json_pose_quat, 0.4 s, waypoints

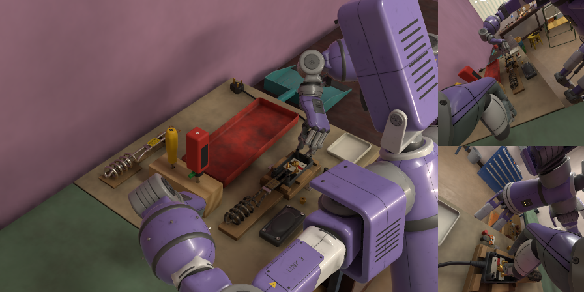R 416 -87 935, 4 40 -92, -97 24 6, 10, tips 15 29 124, 16 65 126, 6 44 74, -10 40 66. L 329 359 982, 0 0 -100, -36 93 0, 0, tips 21 -44 80, 17 -46 124, 6 -44 75, -10 -40 66. Base. Camera -335 856 1926, 58 -50 -64, -64 -77 2
{"right": {"position": [0.416, -0.087, 0.935], "rotation": [0.143, -0.600, 0.773, 0.148], "gripper": 0.010, "thumb": [0.015, 0.029, 0.124], "index": [0.016, 0.065, 0.126], "middle": [0.006, 0.044, 0.074], "ring": [-0.010, 0.040, 0.066]}, "left": {"position": [0.329, 0.359, 0.982], "rotation": [0.000, 0.185, -0.983, -0.002], "gripper": 0.000, "thumb": [0.021, -0.044, 0.080], "index": [0.017, -0.046, 0.124], "middle": [0.006, -0.044, 0.075], "ring": [-0.010, -0.040, 0.066]}, "base": [0.000, 0.000, 0.000]}

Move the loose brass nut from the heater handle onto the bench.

{"right": {"position": [0.422, -0.081, 0.935], "rotation": [0.161, -0.664, 0.715, 0.149], "index": [0.015, 0.065, 0.126], "ring": [-0.010, 0.041, 0.066]}, "left": {"rotation": [0.000, 0.185, -0.983, -0.001], "index": [0.017, -0.047, 0.125], "ring": [-0.010, -0.040, 0.067]}}
